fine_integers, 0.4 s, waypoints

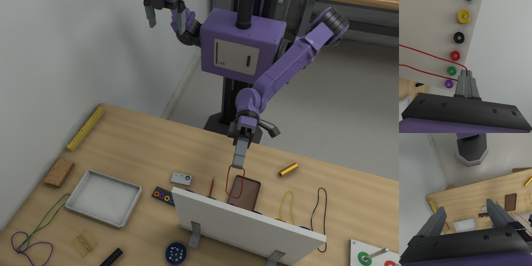R 391 -165 460, 0 0 -100, 0 100 0, 94. L 704 187 321, 99 13 -10, 9 8 99, 1. Camera 1059 241 950, -53 -24 -81, -39 92 -2
39059,-16506,45950,-36,31387,11,9400,70428,18665,32084,11542,14147,12014,122

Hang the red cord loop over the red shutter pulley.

39030,-16506,45961,-27,31390,2,9400,72674,21669,31829,11790,12579,12452,26
